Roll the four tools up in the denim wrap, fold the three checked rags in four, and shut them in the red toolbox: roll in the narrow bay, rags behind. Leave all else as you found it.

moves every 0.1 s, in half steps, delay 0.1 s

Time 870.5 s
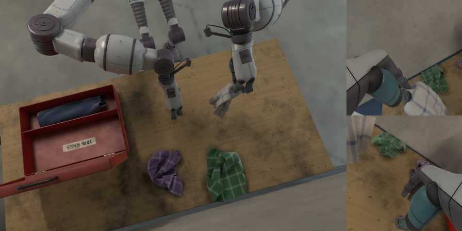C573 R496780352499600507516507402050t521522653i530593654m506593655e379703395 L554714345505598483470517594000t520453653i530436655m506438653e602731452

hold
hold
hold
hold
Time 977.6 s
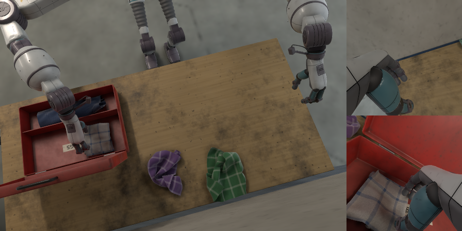C573 R391795316500600498511498401059t521518653i530598655m506598654e319728436 L631762357488598485454508588050t521477653i530407655m506407654e629751496

hold
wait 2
R500504500
R500508500
R500510500
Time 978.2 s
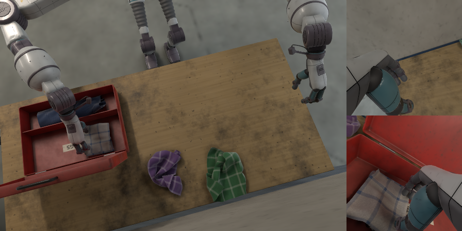C573 R391795317500600498511498401059t521518653i530598655m506598654e319728436 L631762357488598485454508588050t521477653i530407655m506407654e629751496

R502512501
R502512501498498499500
R502512501
R500500500500500500500t501499500
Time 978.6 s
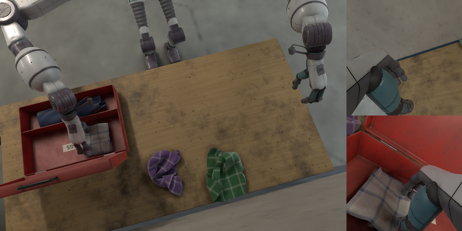C573 R392798317500600498511498401059t520519653i530598655m506598654e319728436 L631762357488598485454508588050t521477653i530407655m506407654e629751496

hold
Rt502498501
hold
hold
